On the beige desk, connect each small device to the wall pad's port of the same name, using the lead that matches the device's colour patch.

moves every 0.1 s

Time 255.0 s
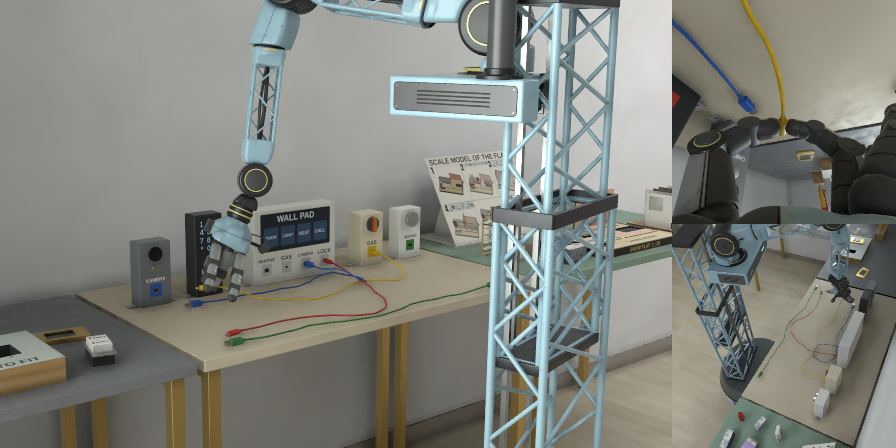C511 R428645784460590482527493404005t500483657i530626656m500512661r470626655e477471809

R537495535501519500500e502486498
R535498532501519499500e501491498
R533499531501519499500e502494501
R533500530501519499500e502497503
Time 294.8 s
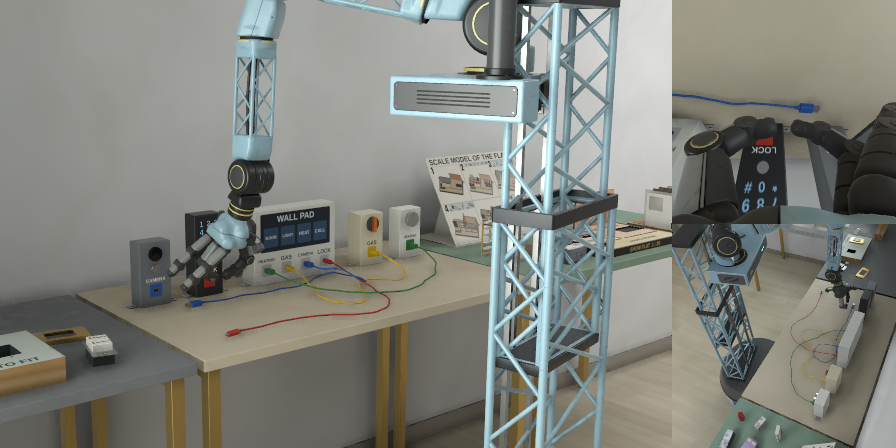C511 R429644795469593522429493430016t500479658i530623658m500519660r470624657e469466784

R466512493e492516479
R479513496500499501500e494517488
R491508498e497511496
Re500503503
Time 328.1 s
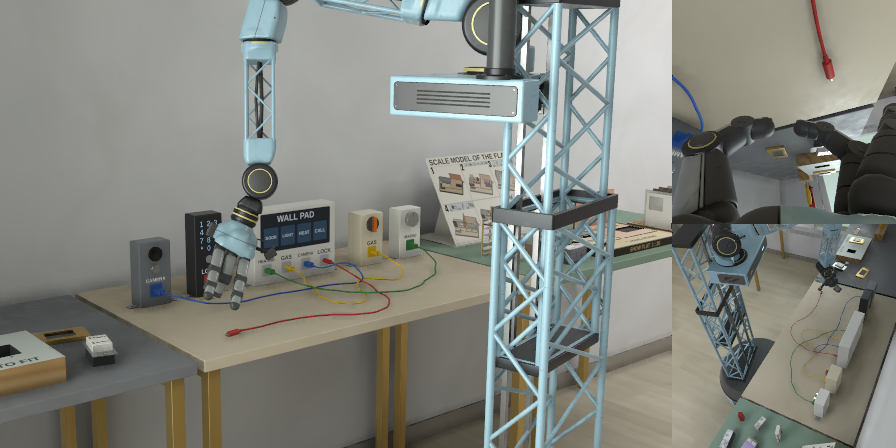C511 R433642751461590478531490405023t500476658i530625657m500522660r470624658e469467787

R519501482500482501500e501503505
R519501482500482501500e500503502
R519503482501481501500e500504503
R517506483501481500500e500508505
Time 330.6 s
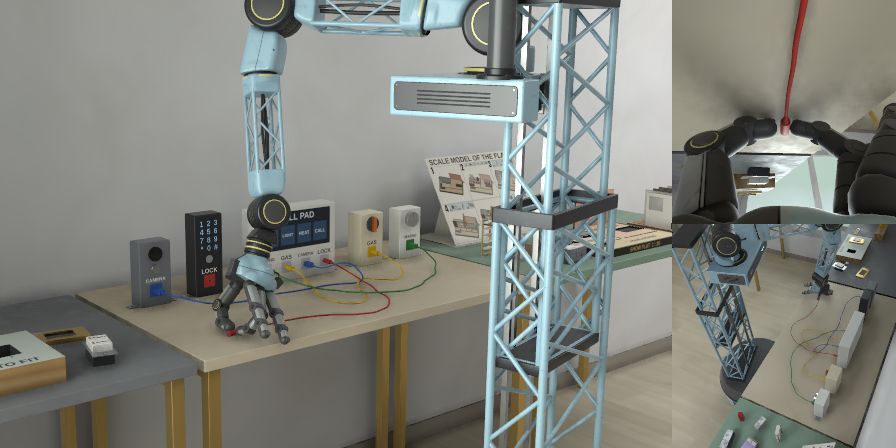C511 R446660739474590464574494433015t500479657i530625657m500517660r470624658e467485789

Rm500495500
Rm500495500
Rt500503501m500495500
Rm500500499
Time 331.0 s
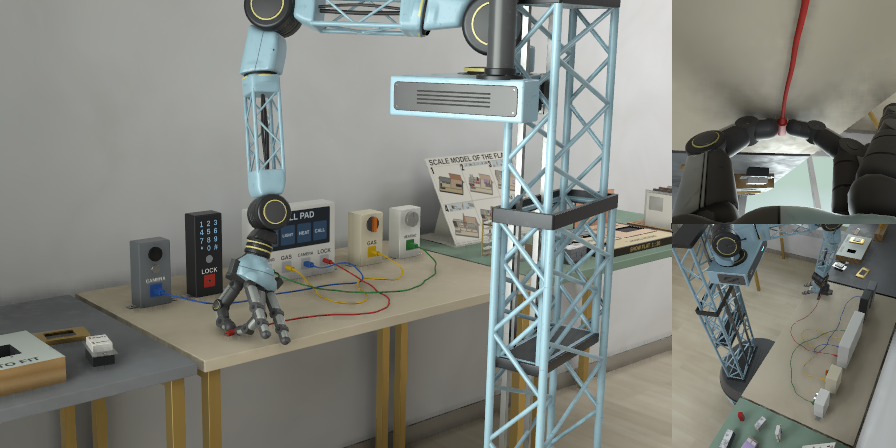C511 R446660739474590464574494433008t500481657i530625657m500513660r470624658e467485788

R502505499t500506497i500497503m500487492r500499501
Rt500514492i500493506m500475482r500496504
Rt500520487i500493506m500466473r500492507
Rt500520488i500492506r500491507
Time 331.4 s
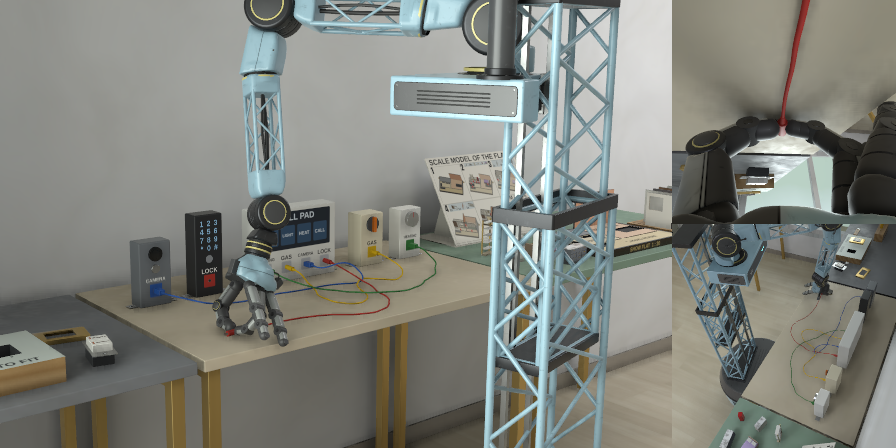C511 R446660739474590464574494433006t500482656i530620661m500512660r470620661e467485788

R502505498t500521487i500492506m500465473r500492506
Ri500492506r500492506
Ri500492506r500492505
hold
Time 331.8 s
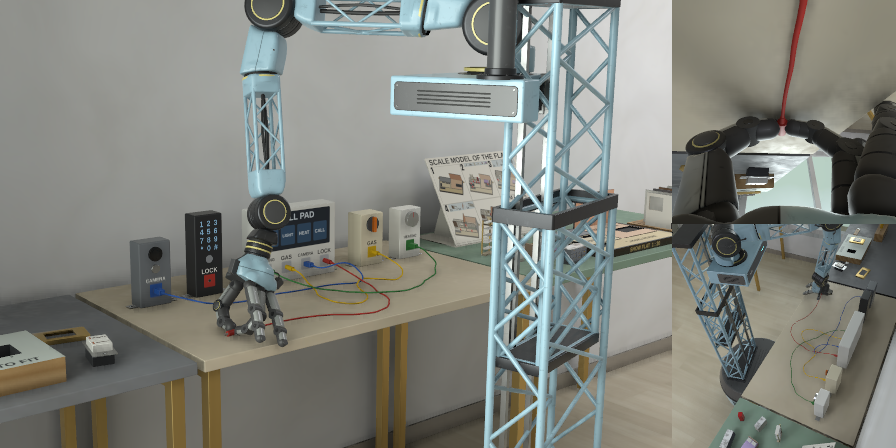C511 R446660738475590464574494433006t500482656i530618663m500511660r470609669e467485789

Ri500507494r500509493
Ri500514487m500466472r500518486
Ri500517483r500518486
Ri500507494
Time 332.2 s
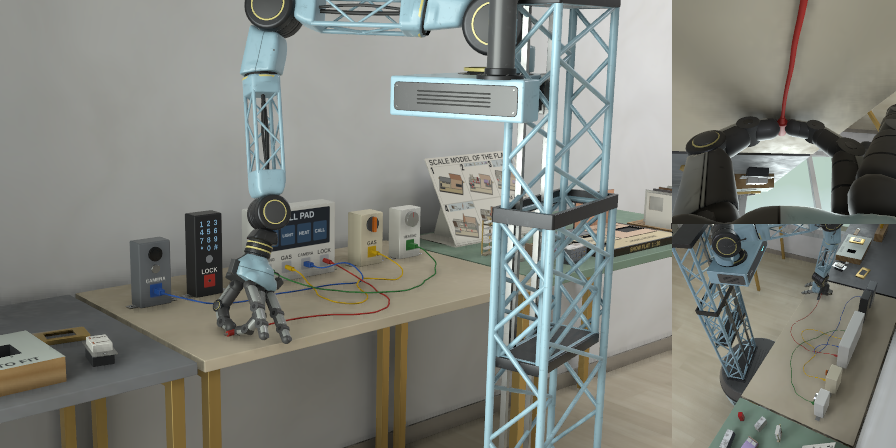C511 R446660738475590464574494433006t500482656i530630652m500511660r470622659e467485789

Ri500497503
Ri500494506
hold
hold
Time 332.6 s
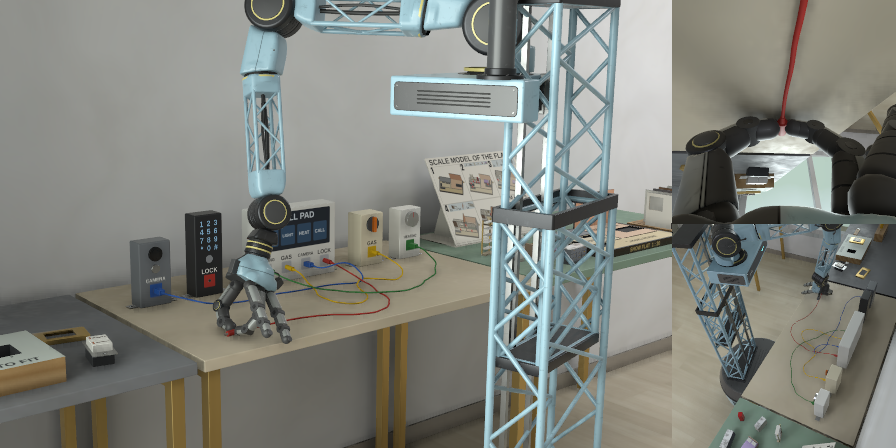C511 R446660738474590464574494433006t500482656i530626655m500511660r470627655e467485789

hold
hold
R501502499
R501499499499501499500
R501492500499503499500
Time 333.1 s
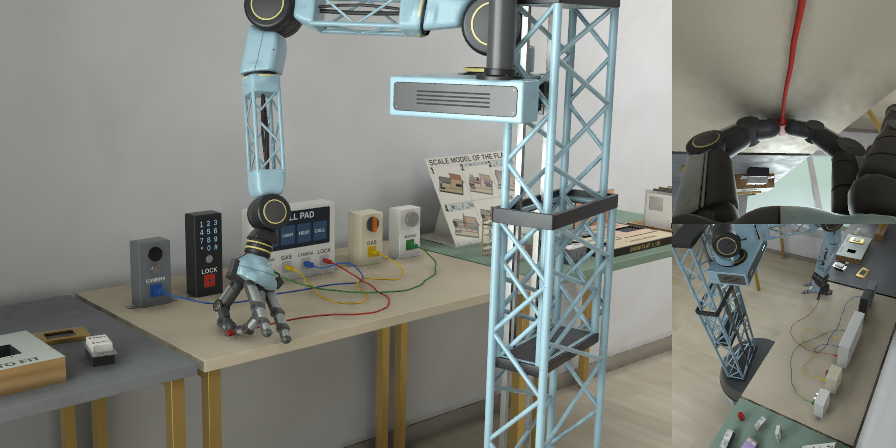C511 R447659738475590463573493432005t500483657i530626655m500511660r470627655e468485789

R501484503500506500500
R499475509500511500500
R497472515500516500500
R496477523499518500500
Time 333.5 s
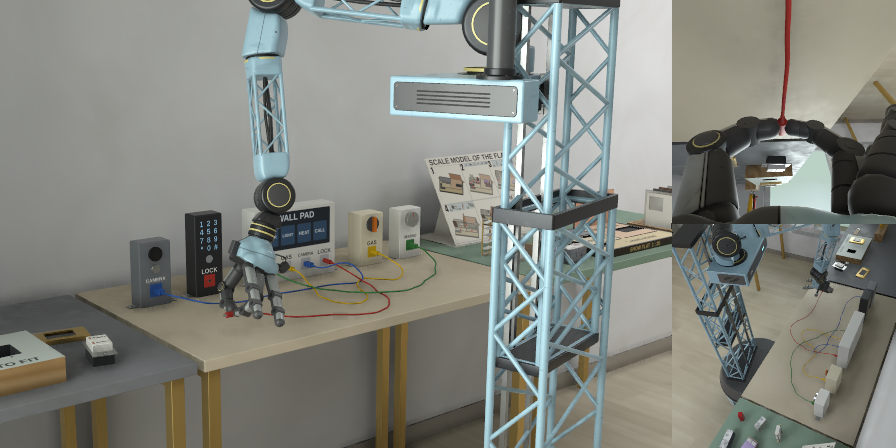C511 R446649743468589469560493420005t500483657i530626655m500511661r470627655e468475787

R496484527499519500500
R496490529500519499500
R496492528500518499500e505491511
R497494527500518500500
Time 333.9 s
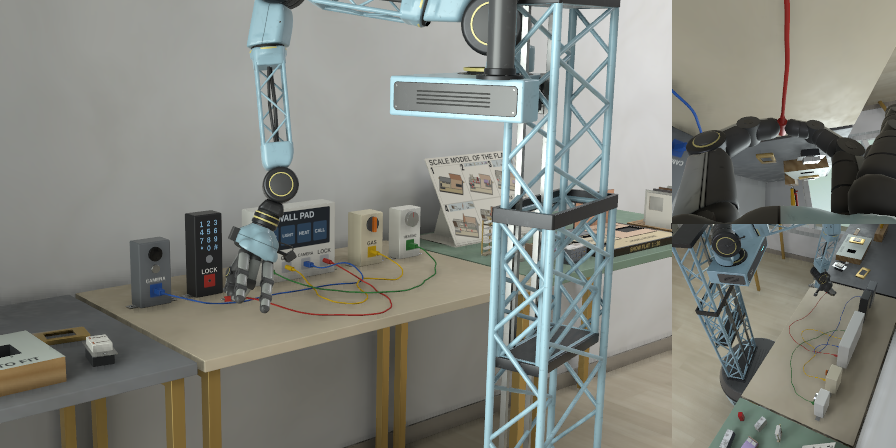C511 R444644755462590477535491407005t500483657i530626655m500511661r470627655e470469791

R496496528500519500500
R496498525500519500500
R496500523500518500500
R497500524500518500500
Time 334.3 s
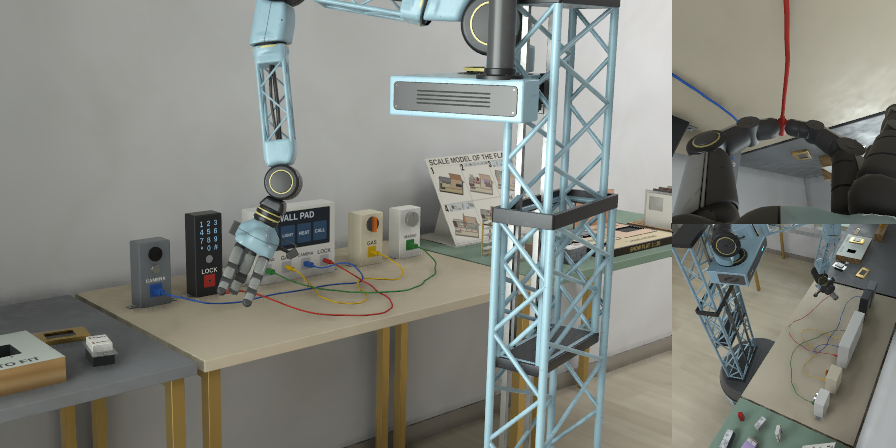C511 R442644766457589488508491401005t500483657i530626655m500511661r470627655e471468794

R497500524499519500500
R497500523499519500500
R497500523500518499500
R496500524500518499500e501499502
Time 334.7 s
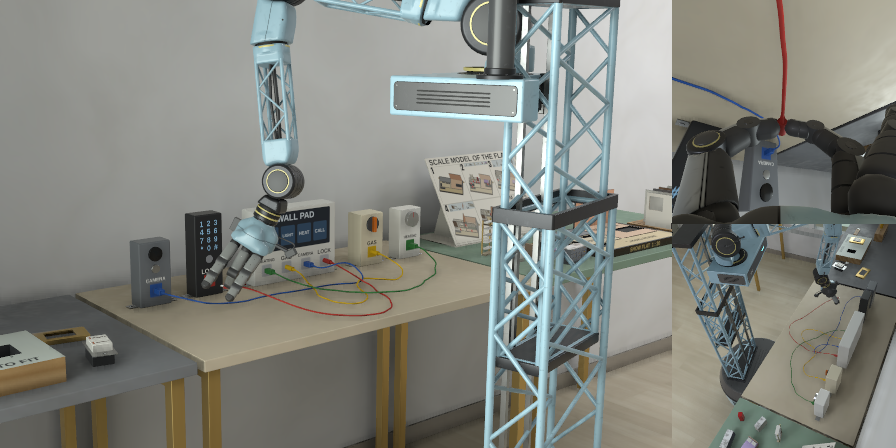C511 R441644777456590499480489403005t500483657i530626655m500511661r470627655e472468795

R496501525500519500500e501500503
R497502526500519500500e500501501
R496501526500518499500e500500499
R496502527500518499500e500500500
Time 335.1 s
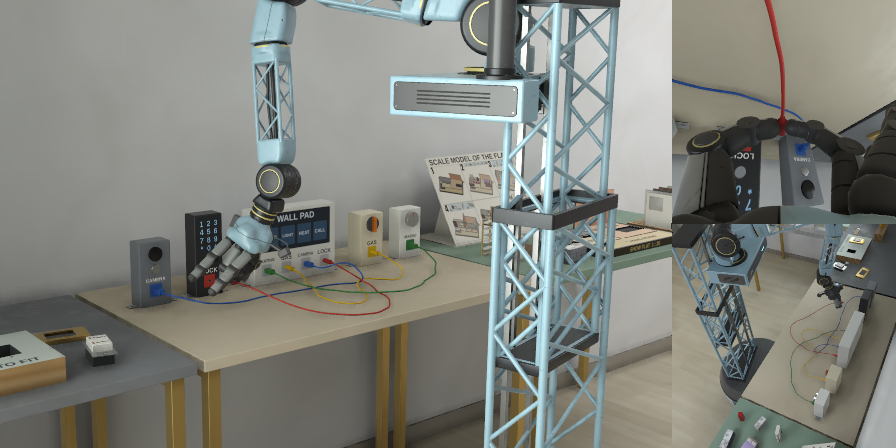C511 R439644788458590511454489412005t500483657i530626655m500511661r470627655e472468797

R495504528500519500500e499503499
R492509530500519500500e498510500
R490515529500517499500
R490517524500513499500
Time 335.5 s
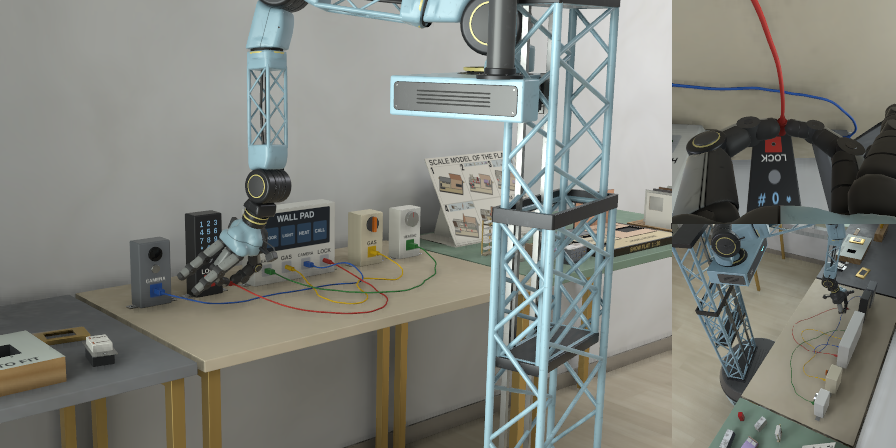C511 R435649801462590521432488427005t500483657i530626655m500511661r470627655e472471797

R491516516500508500500
R495509508501504500500
hold
R500500500
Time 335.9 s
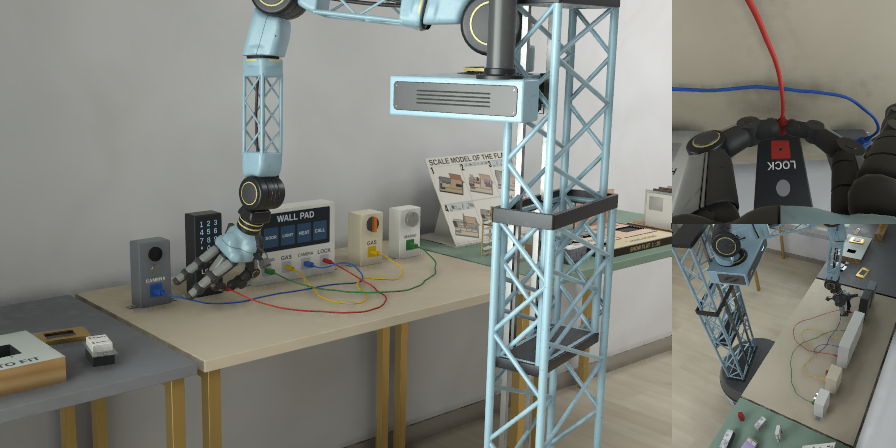C511 R434652804464590523428489431005t500483657i530626655m500511661r470627655e471476796

hold
hold
hold
R491496509499499500500
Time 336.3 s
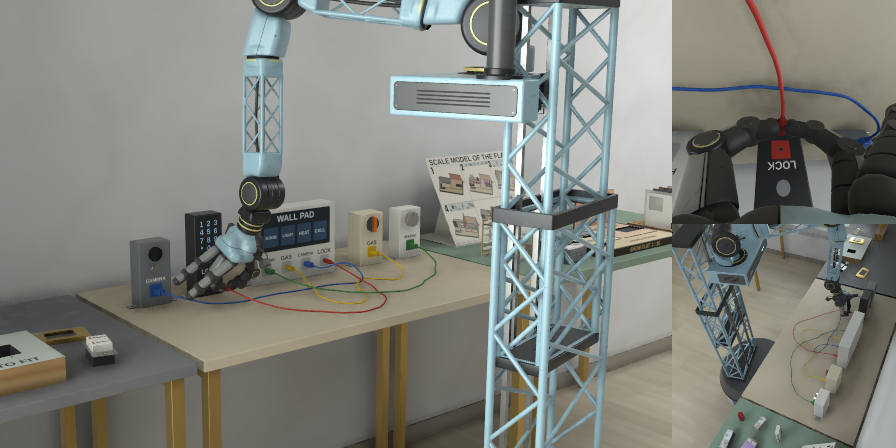C511 R433653805464590523428489431005t500483657i530626655m500511661r470627655e471476796

R483494518
R484495519
R491499511
R494499506
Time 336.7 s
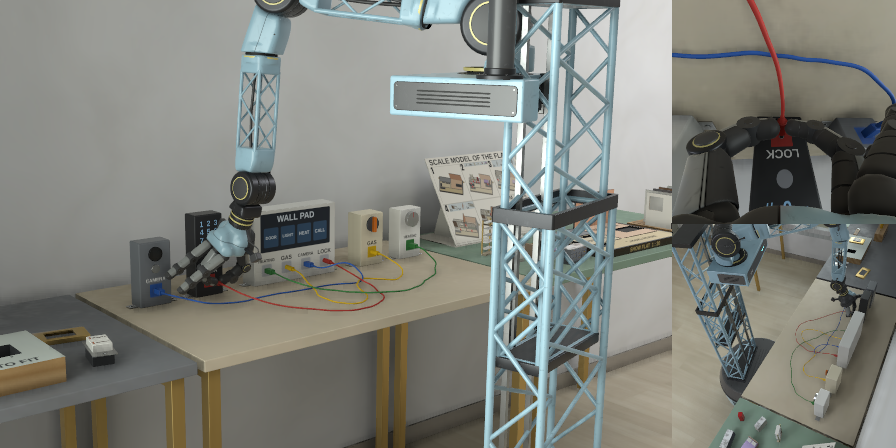C511 R427651811464591522429489431005t500483657i530626655m500511661r470627655e472475798

R497500504
R498500504
R498500503
R497500503
R497499504
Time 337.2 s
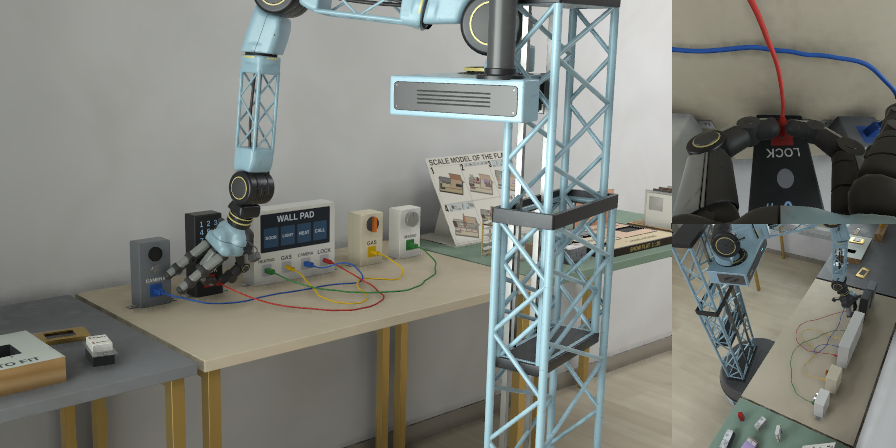C511 R427651812464591522429489431005t500483657i530626655m500511661r470627655e472475798

R497499504
R496500505
R496500505
R497500505
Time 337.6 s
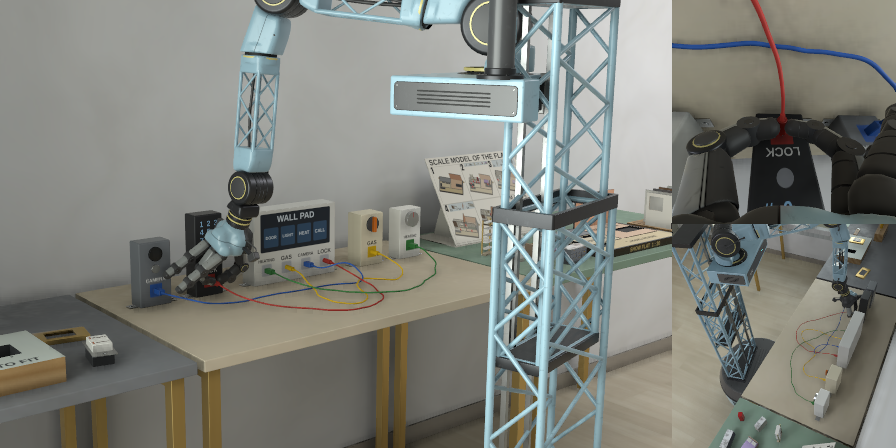C511 R426651813464591522429489430005t500483657i530626655m500511660r470627655e472475798

R498500504
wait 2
R499500502t500511494m500481488
R499500500t500500499m500499500
R500500500t500499500m500501500
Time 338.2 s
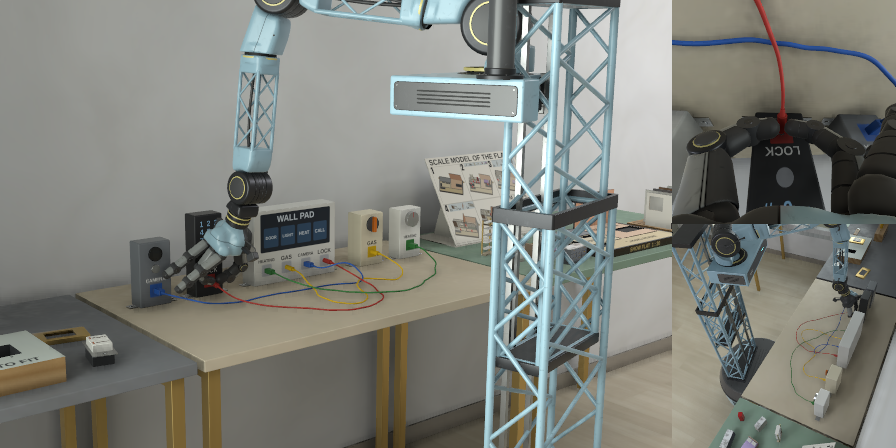C511 R425651813464590522429489431005t500482657i530626655m500511661r470627655e471475798

R500500500
Rt500498500m500502500
R501500499
R505501495498500500500t500495500m500505500e503501508
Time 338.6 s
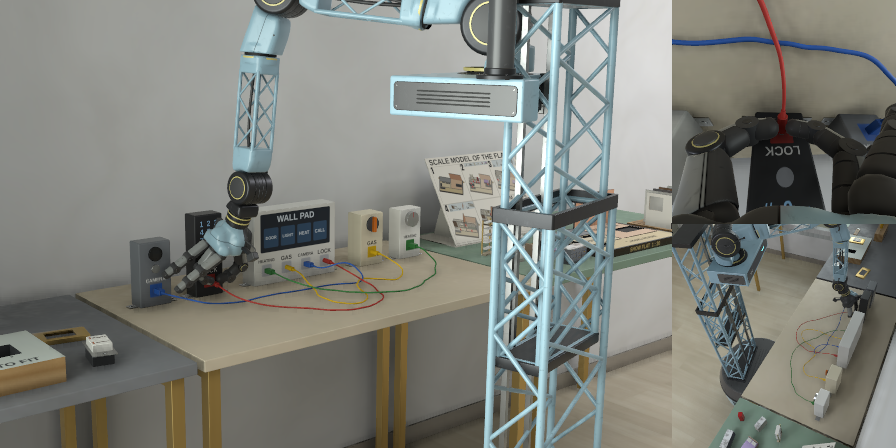C511 R425651813464590522429489431008t500481657i530626655m500512661r470627655e471475798

R509504491497501500500t500497500e505501513
R511507491497501500500t500500501i500499501m500504500r500499501
R509510492497500499500
R505507495i500499501r500498501
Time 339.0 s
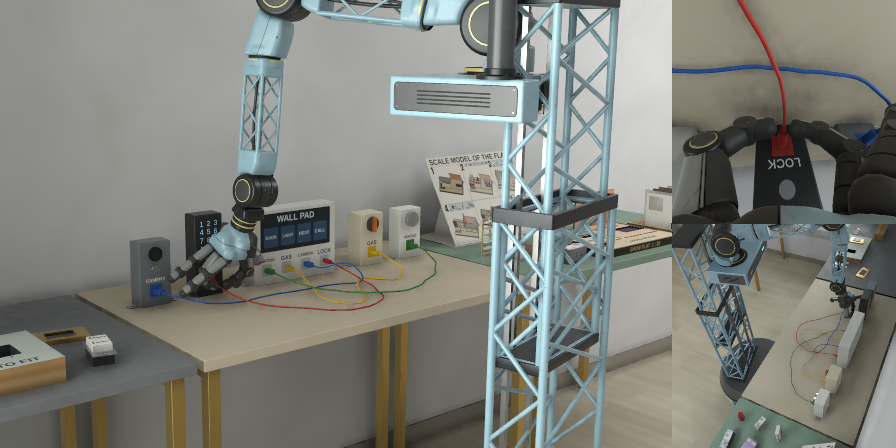C511 R429654809464592519428486432015t500479658i530626656m500517661r470626656e473477802

R502502499499500500500t500501500r500499501
Rm500500499
hold
Rt500502500m500498500r500499501
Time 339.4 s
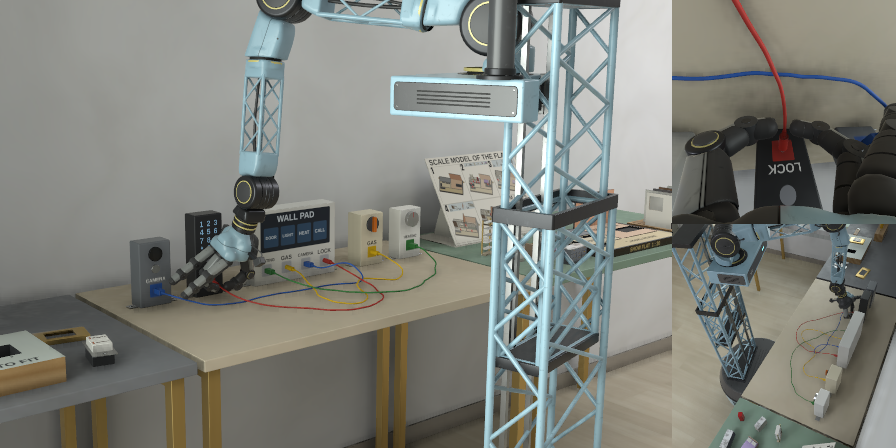C511 R430654809464592518428486432014t500480658i530625656m500517660r470626656e473477803

R500498499t500505500m500495500
R501496498
Rt500504500m500495500
Rt500504500m500495500
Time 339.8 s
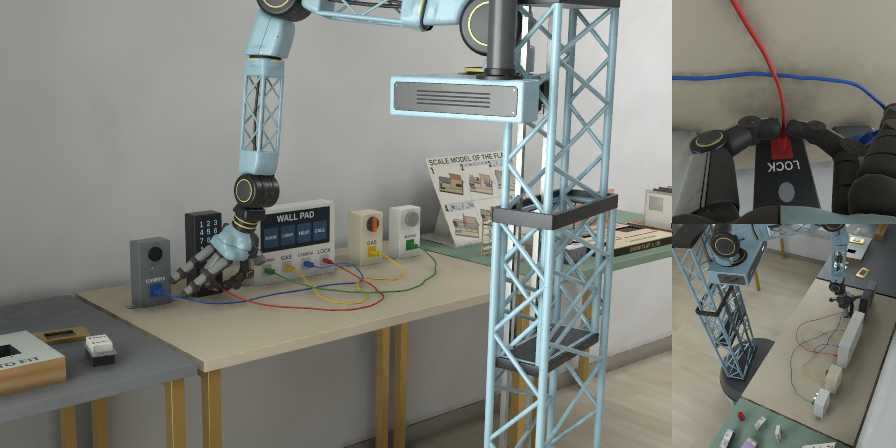C511 R430654808464592518428486432005t500484658i530625656m500512660r470625657e473476803

R500499500t500504500m500495500
R499499500t500504500m500495500
R498497500t500505500m500494500
R498495501m500494499
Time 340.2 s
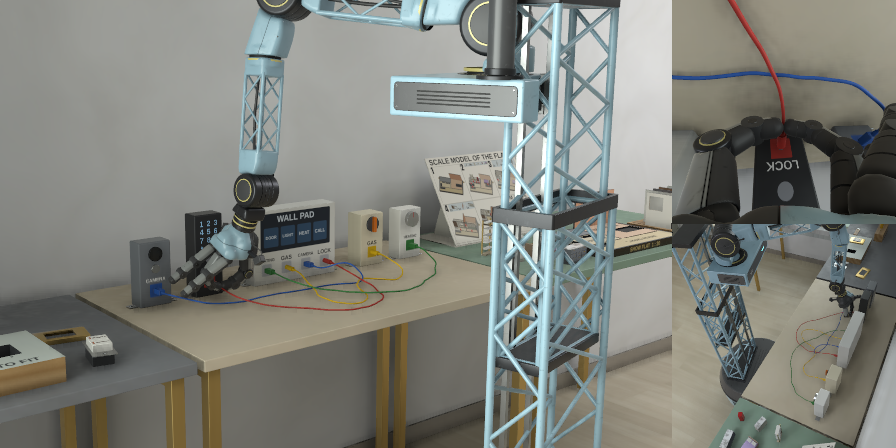C511 R430653808465592518428486432000t500487659i530625656m500509661r470625657e473476802

R497496504t500504497i500499501m500493496
R495498506t500505496i500496503m500492495r500498502
R494499508i500495504r500497502
R493499509i500495504r500497502
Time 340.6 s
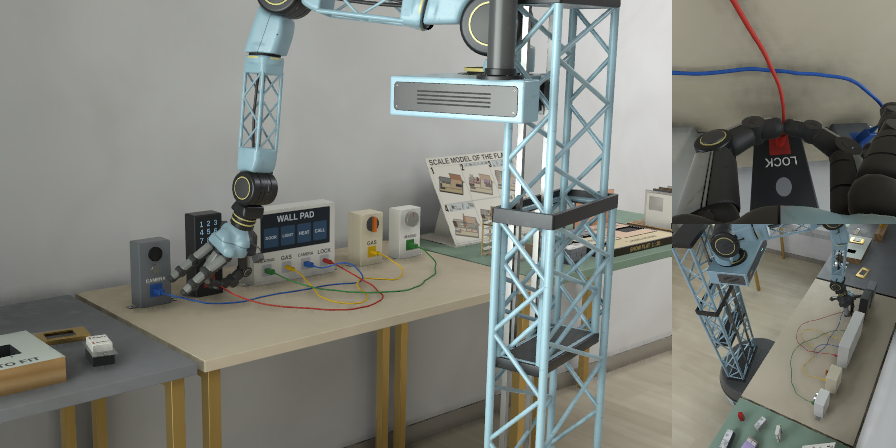C511 R429652808465592518429486432000t500488658i530621659m500508661r470623659e473475802

R492499511t500504498r500498502
R491499513i500498502r500497503
R492499512
R491499513r500499500
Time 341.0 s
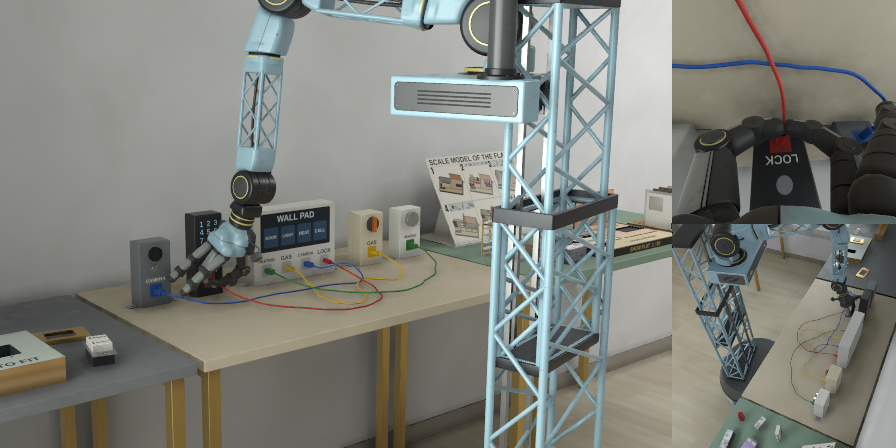C511 R428652810465592517429486431000t500488658i530619662m500509661r470620662e473475802

R491500512
Rt500505498i500499501m500490496r500501499
Ri500498501m500489496r500498502
hold
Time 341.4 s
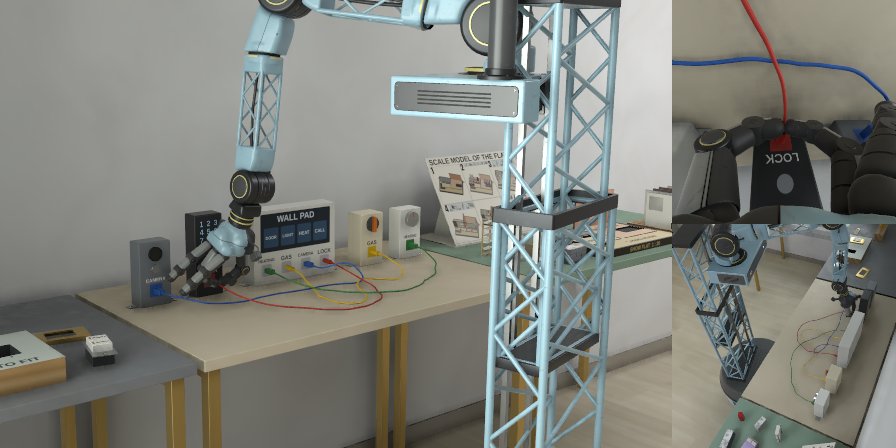C511 R428652810465592517428486432000t500488658i530618663m500510661r470620661e473475802

R493500510i500499501m500489495r500496503
R496500506t500498501i500502499m500498500r500500499
R499500501t500484506i500505496m500516506r500505496
R500500500t500474508i500507494m500529508r500508493
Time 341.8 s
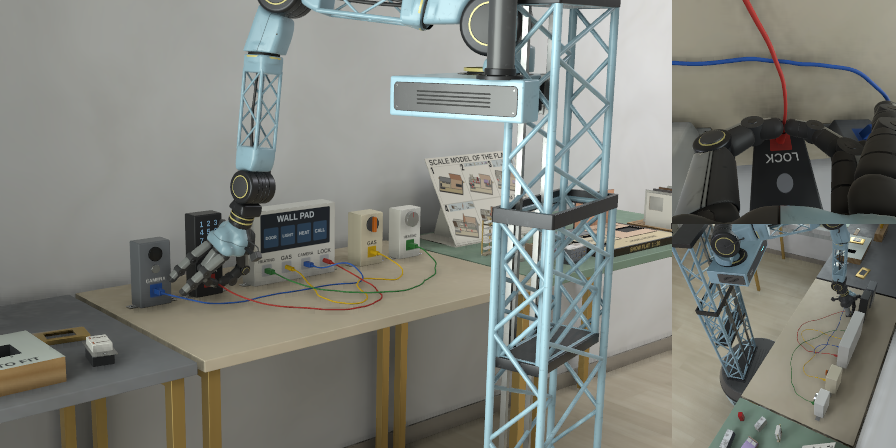C511 R428651810464592518428486432004t500486658i530619662m500513662r470618662e473475802

R501500499t500470509m500529507r500507495
R505493494t500481505m500517503
R508484489t500491502e502484498
R513474483e503474495
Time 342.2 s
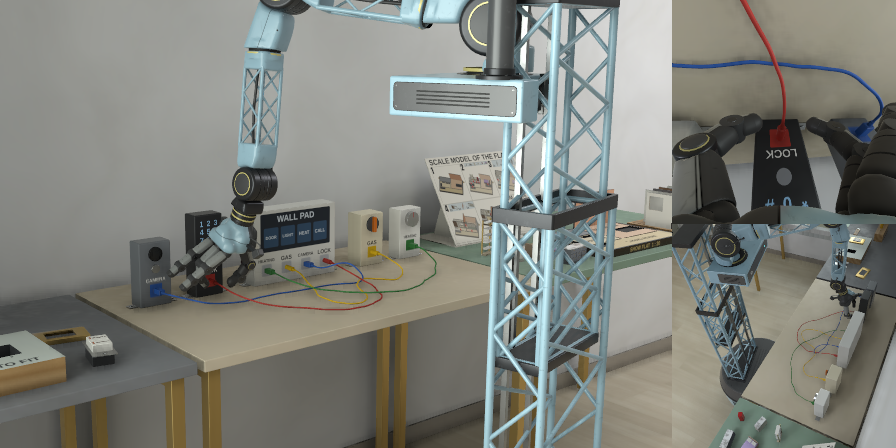C511 R430648808464592518428485432058t500459667i530624657m500540669r470625657e474471802

R517468479e504466491
R520467475
R522469473t500500499
R523470472
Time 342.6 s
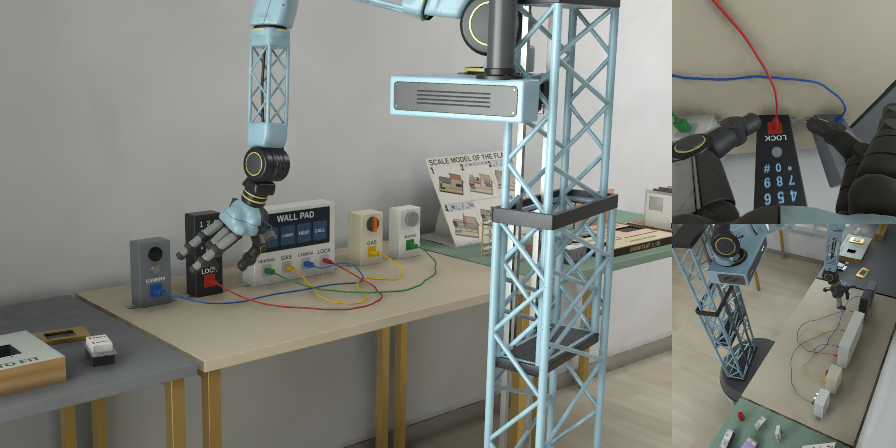C511 R438635797464592518429485432060t500458668i530624657m500540669r470625657e475457797

R523471472
R524472471e505472483
R523472471e506473484
R523472471
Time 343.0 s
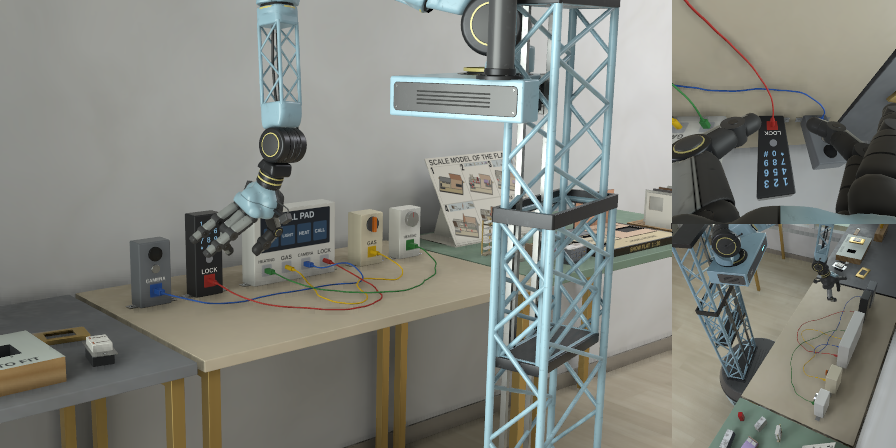C511 R448622785464592518429485432060t500458667i530624657m500540669r470625657e478445790

R522473472
R518479477
R512485485
R506493493
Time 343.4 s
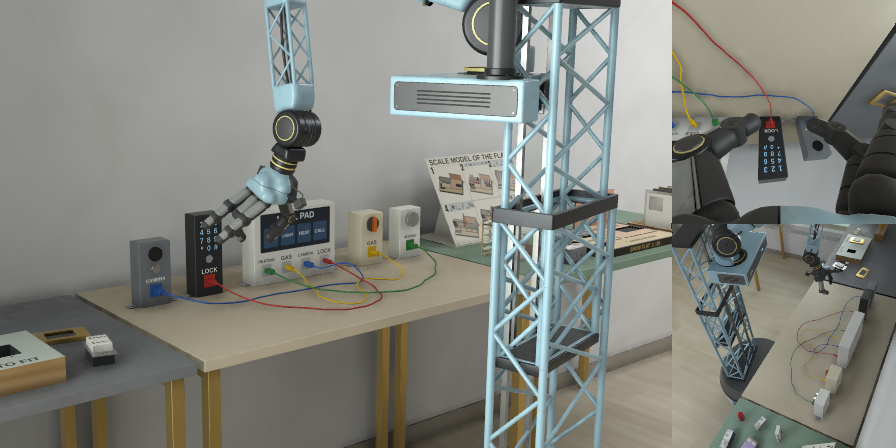C511 R456613775464592518429485432060t500458667i530624657m500540669r470625657e480436783

hold
hold
hold
R491503501t500501497m500498497
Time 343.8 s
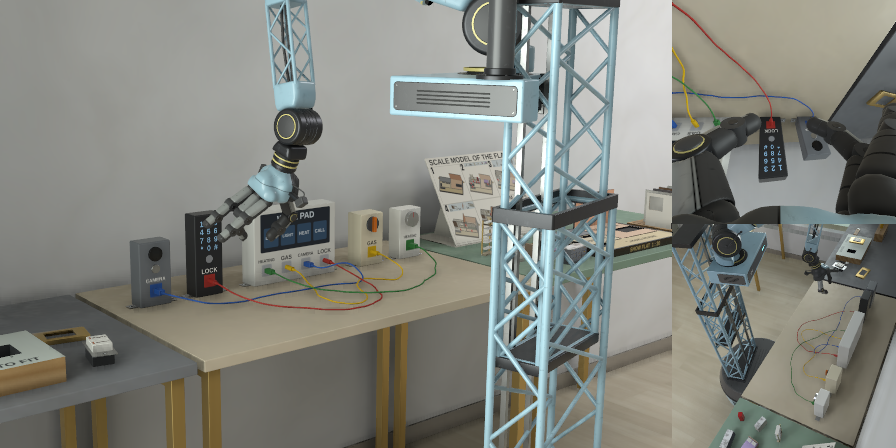C511 R456613775464592518428485432060t500458667i530624657m500540669r470625657e480435783

R481508503501500499500t500505492m500495492
R470515504t500508491m500492491e490513487
R463521504501500498500t500510494m500491495e487519485
R460523506502500498500m500490498e486523482
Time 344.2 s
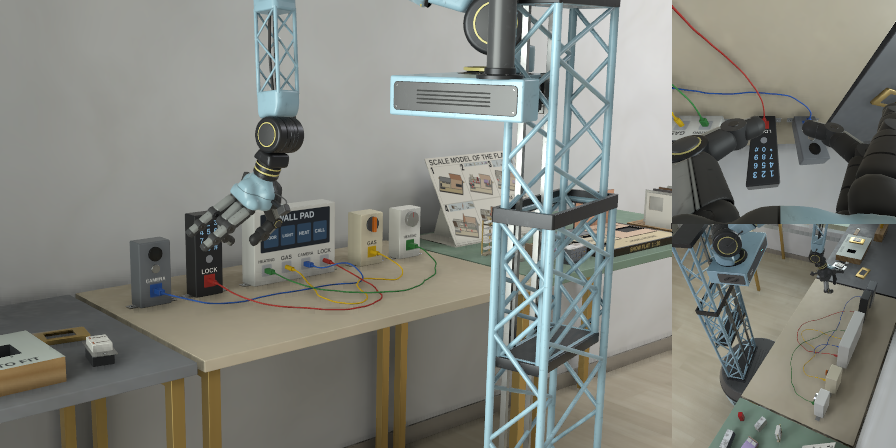C511 R445619776466592519428488432043t500465659i530624657m500532661r470625657e476441777

R460523506t500505499m500489499e486524479
R460523505501500499500t500503501m500495500e486526476
R460524505502500499500t500504501m500495500e486528474
R460524506502500499500t500505501e487529472
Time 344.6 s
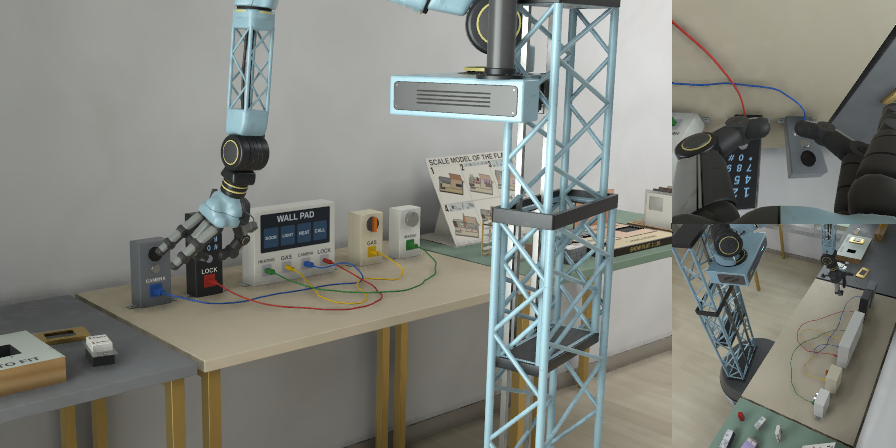C511 R427629779468592521428491431029t500471658i530624657m500523660r470625657e470452767

R461524506t500505500
R461524506501500499500t500504500
R462525507502500499500t500501499m500497499r500499501
R464528506t500507497i500496504m500487494r500495504
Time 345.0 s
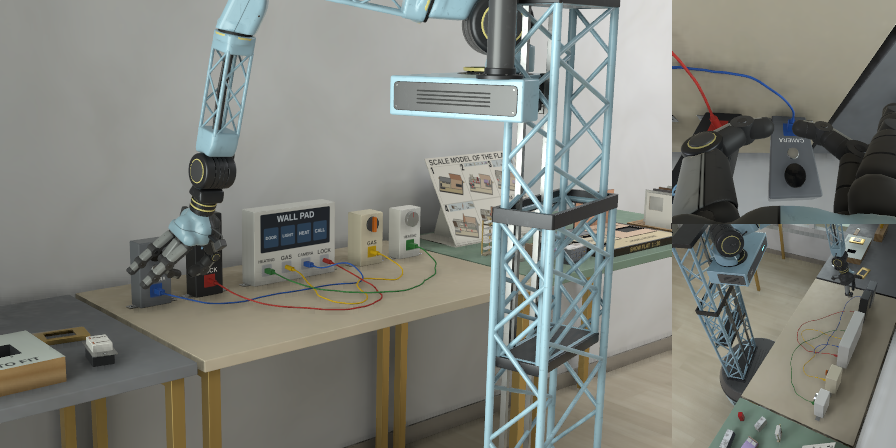C511 R412638781470593522428493431022t500475658i530624657m500521660r470625657e465466751

R470530508501500500500t500502500i500500499m500500501r500499500
R479527509501500500500i500501499m500504502r500501499
R488520506
R496511503
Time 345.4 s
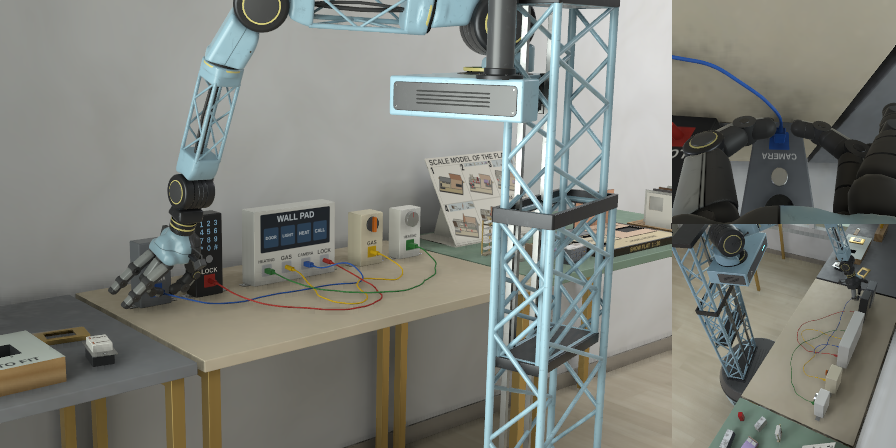C511 R400651784471593524428495431018t500478658i530625657m500519660r470624657e464483742

hold
R500499502
R500499500
R500500500t500502500m500498500
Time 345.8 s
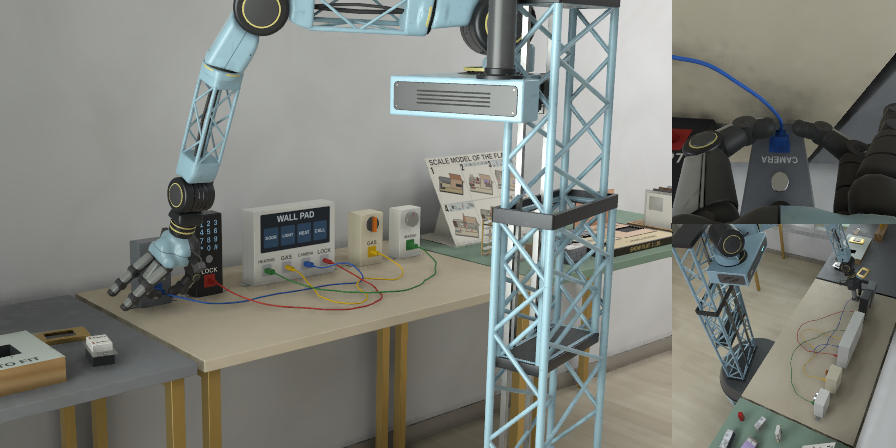C511 R400652784471593524428495431019t500478658i530625657m500520660r470624657e463484743

R500500502t500505500m500495500
R500499503t500505500m500495500
R500499502t500504500m500495500
Rt500504500m500495500
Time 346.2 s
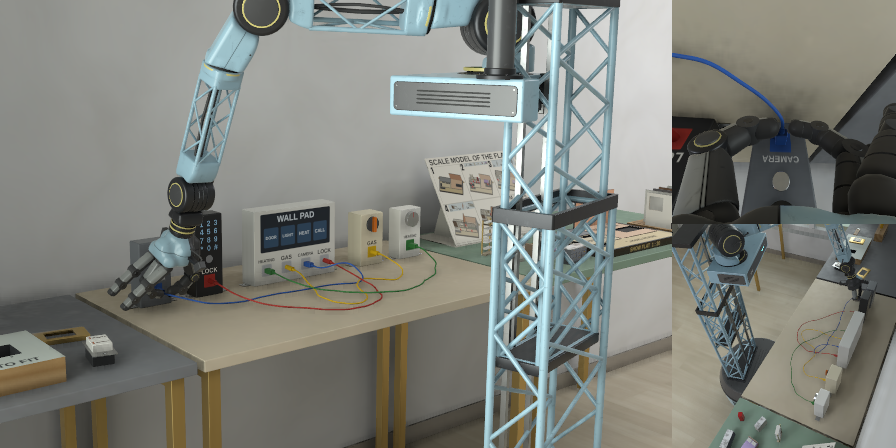C511 R399651785471593524428495431011t500482658i530625657m500516660r470624657e463484744

Rm500495500
Rt500504500m500495500
Rt500504500m500495500
R499500500t500504500m500495500
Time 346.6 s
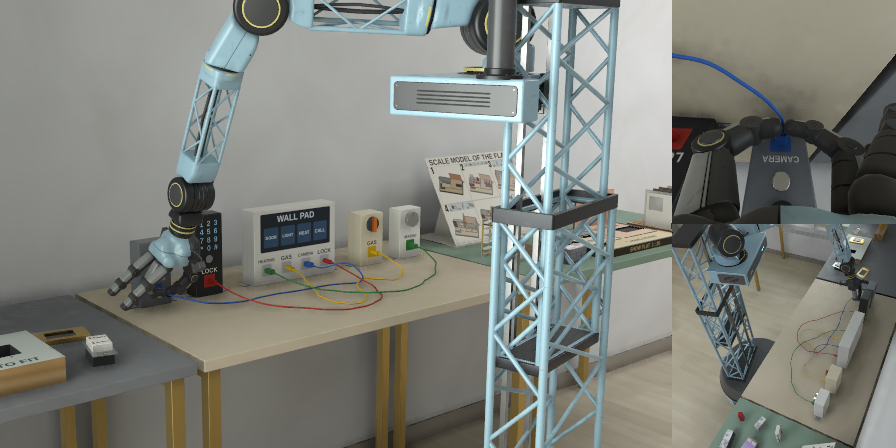C511 R399651785471593524428495431002t500485658i530625657m500510660r470624657e463484744

R499500501t500505500m500494500
R498500503t500500499m500494499
R497500505t500504497i500499501m500493496r500499501
R495500507t500505497i500496503r500497503
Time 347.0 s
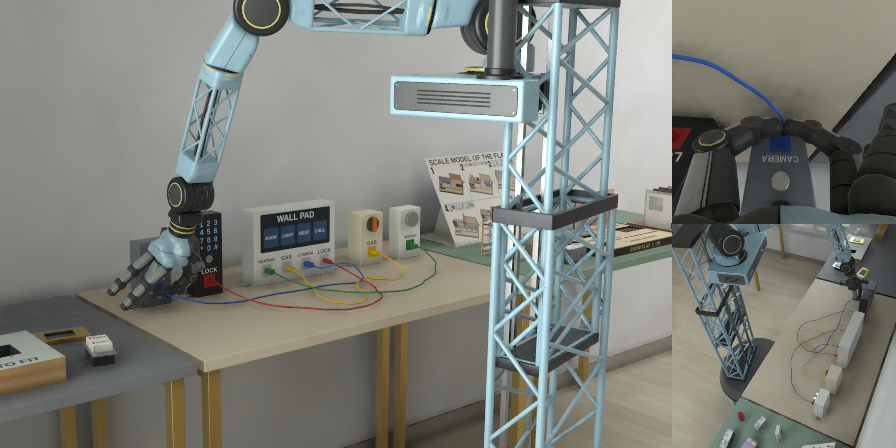C511 R399651785471593524428495431000t500486659i530625657m500508661r470624657e463484743

R494499510i500495504r500496504
R493498512i500496504r500495504
R492499514i500497502r500499501
R492499514i500497502m500491497r500499500
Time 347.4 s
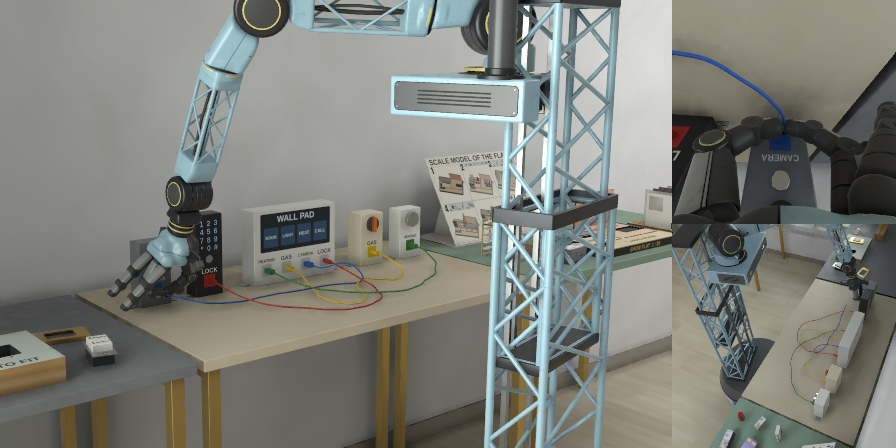C511 R398651786471593523428495431000t500487658i530620661m500510660r470620661e463485743

R492499515t500505498i500497502m500490496r500498501
hold
Rt500506497i500498502m500489495r500497502
hold
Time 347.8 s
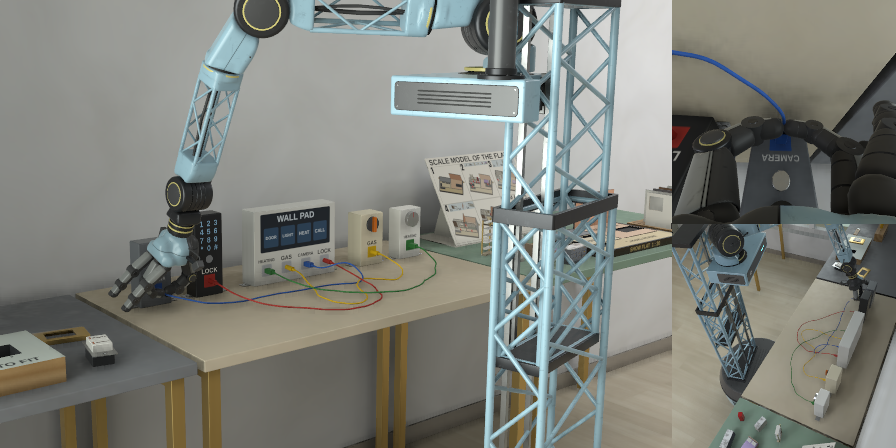C511 R398652786471593523428495431000t500487658i530617664m500510660r470617663e463485743

Rt500507497i500498502m500487495r500497502
R491499516
R490500517t500507497i500498501m500486494r500498502
R489498518
